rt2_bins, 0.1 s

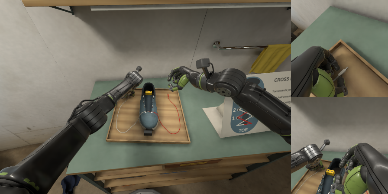R 508 -86 248, 12 71 -70, 99 -1 17, 7, tips 18 31 106, 18 63 108, 6 43 74, -10 40 66, -22 39 59. L 677 122 7, 17 -18 -97, -30 -95 12, 7, tips 18 -31 106, 18 -63 108, 6 -44 74, -10 -40 66, -21 -39 60. Base. Camera 105 0 574, 71 1 -71, 2 -100 0

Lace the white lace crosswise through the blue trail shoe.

0 128 128 128 128 128 128 236 128 128 128 128 128 128 128 128 128 128 128 128 128 128 128 127 128 128 128 128 128 237 128 128 128 128 128 128 128 128 128 128 128 128 128 128 128 128 128 128
